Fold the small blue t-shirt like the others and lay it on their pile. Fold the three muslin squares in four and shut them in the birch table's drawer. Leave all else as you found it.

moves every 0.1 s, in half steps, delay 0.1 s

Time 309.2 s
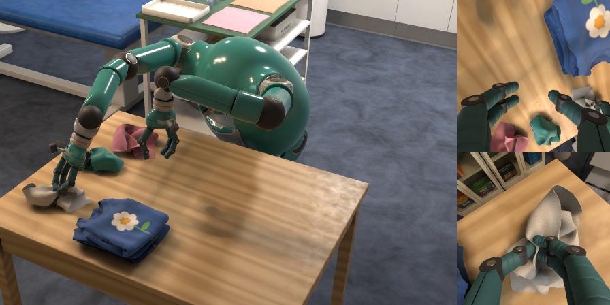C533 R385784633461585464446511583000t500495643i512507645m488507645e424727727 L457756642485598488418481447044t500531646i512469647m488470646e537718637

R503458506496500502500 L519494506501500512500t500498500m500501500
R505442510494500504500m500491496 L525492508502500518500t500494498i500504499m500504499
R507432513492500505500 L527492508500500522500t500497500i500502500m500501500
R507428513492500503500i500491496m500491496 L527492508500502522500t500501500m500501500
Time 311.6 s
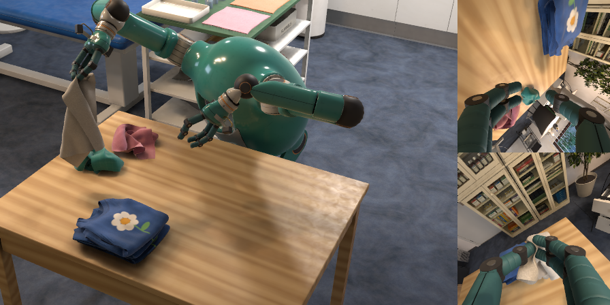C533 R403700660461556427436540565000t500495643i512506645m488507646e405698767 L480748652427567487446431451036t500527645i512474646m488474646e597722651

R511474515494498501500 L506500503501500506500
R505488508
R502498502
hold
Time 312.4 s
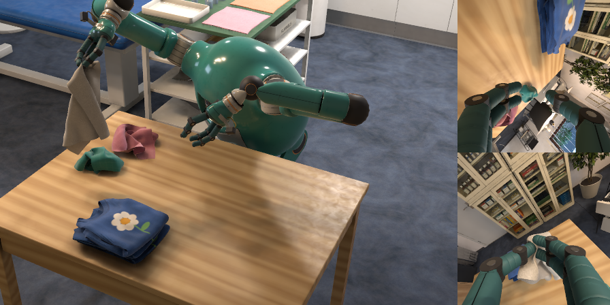C533 R405695663462553424435542563000t500495643i512506645m488507646e404698769 L481748652424564486449430451036t500527645i512474646m488474646e599722653

hold
hold
hold
hold
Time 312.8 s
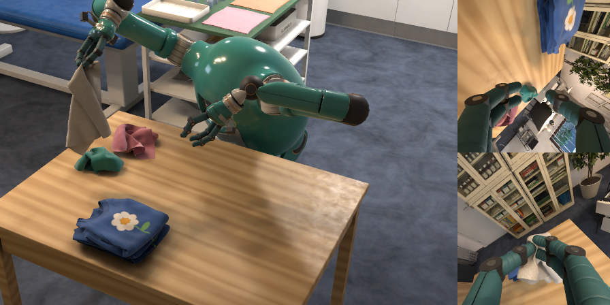C533 R405695663462553424435542563000t500495643i512506645m488507646e404698769 L481748652424564486449430451036t500527645i512474646m488474646e599722653

hold
hold
hold
hold
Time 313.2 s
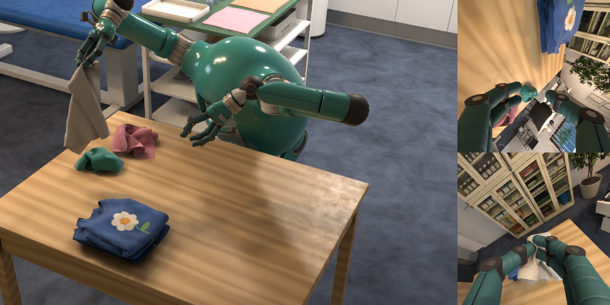C533 R405695663462553424435542563000t500495643i512506645m488507646e404698769 L481748652424564486449430451036t500527645i512474646m488474646e599722653

hold
hold
hold
hold
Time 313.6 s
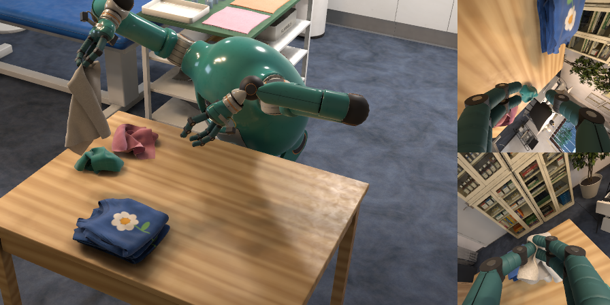C533 R405695663462553424435542563000t500495643i512506645m488507646e404698769 L481748652424564486449430451036t500527645i512474646m488474646e599722653

hold
hold
hold
hold
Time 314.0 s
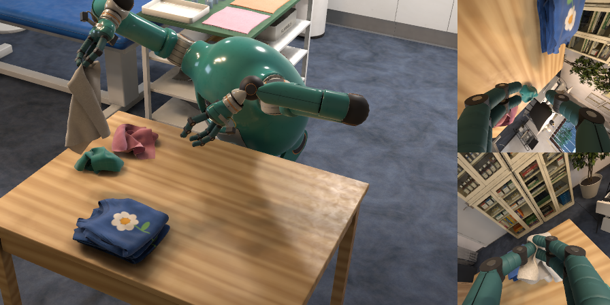C533 R405695663462553424435542563000t500495643i512506645m488507646e404698769 L481748652424564486449430451036t500527645i512474646m488474646e599722653

hold
hold
hold
B499501501
B497504502
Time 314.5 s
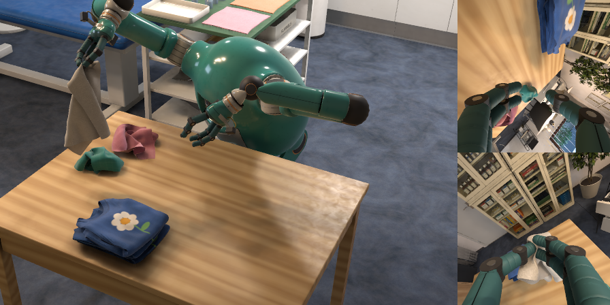C533 R405695663462553424435542563000t500495643i512506645m488507646e404698768 L481748652424564486449430451036t500527645i512474646m488474646e599722653

B494508503
B491511505
B488514506
B485517508
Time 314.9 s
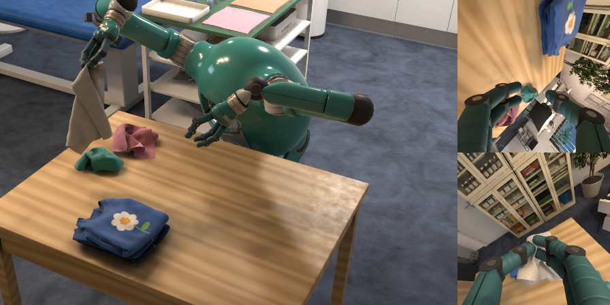C533 R410695662462553424434543562000t500495643i512506645m488507646e408698767 L486748651425564486449430450036t500527645i512474646m488474646e604722653

B483521509
B481524511
B479526512
B477528513
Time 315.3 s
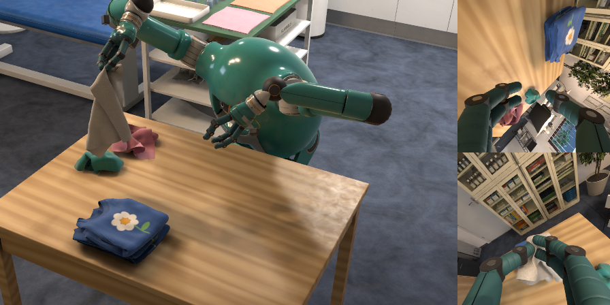C533 R427695657465553423432542560000t500495643i512506645m488507646e423698761 L503748649425564483451430449036t500527645i512474646m488474646e623722655

B475530513
B473532514
B471534516
B470536517
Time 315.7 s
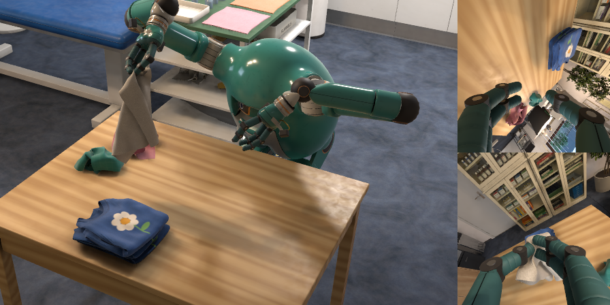C533 R449695652468553422430542557000t500495643i512506645m488507646e441698756 L525748647426564480453430447036t500527645i512474646m488474646e646722658

B469537517
B468538517
B468539517
B468539518
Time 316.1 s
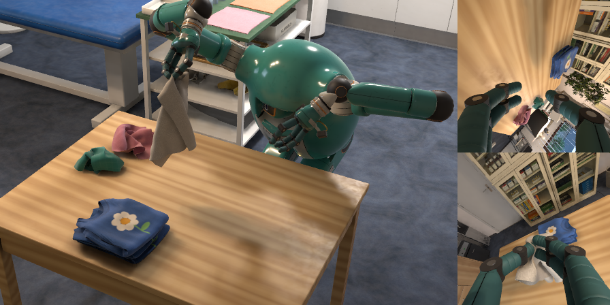C533 R476695647472553420427542554000t500495643i512506645m488507646e463698750 L553748646427564476456430444036t500527645i512474646m488474646e673722662

B467539518
B467539518
B468538517
B469537517
